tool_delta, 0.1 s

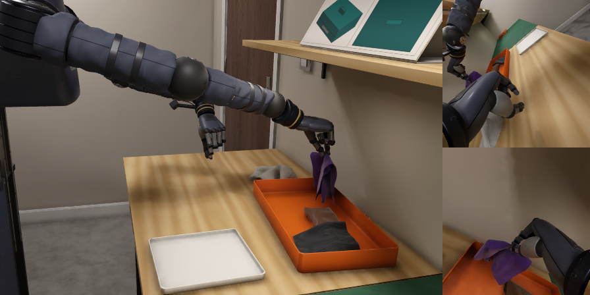R 304 359 1183, 36 93 5, 92 -37 15, 0, tips 15 41 126, 16 54 126, 6 45 63, -10 43 56, -22 42 51. L -32 424 1345, 7 98 -20, -31 21 93, 10, tips 15 -29 125, 15 -65 125, 7 -44 74, -10 -40 66, -21 -39 60. Base. Camera 520, 1 28 96, 100 -2 0

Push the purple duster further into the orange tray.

R500504500499501500500t503525490i505475489m500500501r500500500l500500500 L500500500500500500499t500500500i500500500m500500500r500500499l500500500 B500500500
